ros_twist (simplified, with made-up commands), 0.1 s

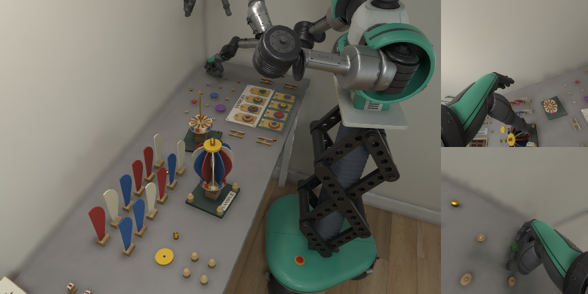R 553 -522 6, 0 1 -100, 86 -51 0, 15, tips 17 26 106, 17 68 108, 7 44 74, -10 40 66, -21 39 60. L 500 -15 542, 0 0 -100, -100 0 0, 96, tips 15 12 123, 21 -106 124, 4 -106 125, -13 -107 122, -28 -104 102. Base. Camera 343 1046 975, 8 -73 -68, -99 -12 0

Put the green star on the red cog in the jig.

right_twist: {linear: {x: 0.000, y: 0.000, z: 0.000}, angular: {x: 0.00, y: 0.00, z: 0.00}}
right_gripper: {position: 0.010}
right_thumb: {thumb_x: 0.000, thumb_y: 0.000, thumb_z: 0.000}
right_index: {index_x: -0.007, index_y: -0.028, index_z: 0.000}
right_middle: {middle_x: 0.000, middle_y: 0.000, middle_z: 0.000}
right_ring: {ring_x: 0.000, ring_y: 0.000, ring_z: 0.000}
right_little: {little_x: 0.000, little_y: 0.000, little_z: 0.000}
left_twist: {linear: {x: 0.000, y: 0.000, z: 0.000}, angular: {x: 0.00, y: 0.00, z: 0.00}}
left_gripper: {position: 0.096}
left_thumb: {thumb_x: 0.000, thumb_y: 0.000, thumb_z: 0.000}
left_index: {index_x: 0.000, index_y: 0.000, index_z: 0.000}
left_middle: {middle_x: 0.000, middle_y: 0.000, middle_z: 0.000}
left_ring: {ring_x: 0.000, ring_y: 0.000, ring_z: 0.000}
left_little: {little_x: 0.000, little_y: 0.000, little_z: 0.000}
cmd_vel: {linear: {x: 0.000, y: 0.000}, angular: {z: 0.00}}
